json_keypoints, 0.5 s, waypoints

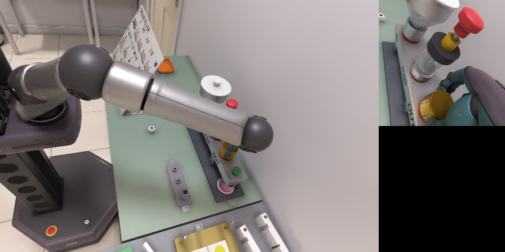R 605 -291 943, -1 0 -100, 68 73 -1, 44, tips 16 16 125, 23 75 125, 6 75 125, -10 41 58, -21 40 53. Base. Camera 258 -582 1476, 34 56 -75, 93 -31 19
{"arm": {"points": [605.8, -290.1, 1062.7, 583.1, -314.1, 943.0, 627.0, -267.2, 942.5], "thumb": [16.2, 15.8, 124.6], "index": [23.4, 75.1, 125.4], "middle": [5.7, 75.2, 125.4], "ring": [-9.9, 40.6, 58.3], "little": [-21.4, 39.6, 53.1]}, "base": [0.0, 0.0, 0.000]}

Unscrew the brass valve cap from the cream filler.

{"arm": {"points": [604.4, -293.0, 1064.7, 590.9, -327.4, 944.6, 618.0, -257.7, 944.9], "thumb": [15.5, 9.1, 124.5], "index": [23.8, 80.9, 125.3], "middle": [5.8, 81.9, 125.7], "ring": [-9.9, 39.6, 59.3], "little": [-21.4, 39.6, 54.1]}, "base": [0.2, -0.7, 0.000]}
